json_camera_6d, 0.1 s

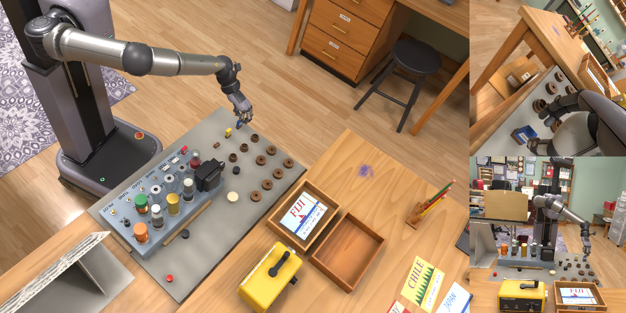R 21 -140 1330, -11 56 82, 75 59 -30, 25, tips 13 21 104, 20 59 105, 5 58 106, -8 34 55. Base. Camera 1089, 11 -56 -82
{"arm": {"position": [0.021, -0.140, 1.330], "rotation": [0.653, -0.585, 0.481, 0.750, 0.589, -0.301], "gripper": 0.025, "thumb": [0.013, 0.021, 0.104], "index": [0.020, 0.059, 0.105], "middle": [0.005, 0.058, 0.106], "ring": [-0.008, 0.034, 0.055]}, "base": [0.000, 0.000, 0.000]}

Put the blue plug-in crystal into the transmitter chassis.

{"arm": {"position": [0.022, -0.138, 1.334], "rotation": [0.653, -0.585, 0.481, 0.750, 0.589, -0.301], "gripper": 0.024, "thumb": [0.013, 0.022, 0.104], "index": [0.020, 0.058, 0.105], "middle": [0.005, 0.056, 0.105], "ring": [-0.008, 0.034, 0.055]}, "base": [0.000, 0.000, 0.000]}
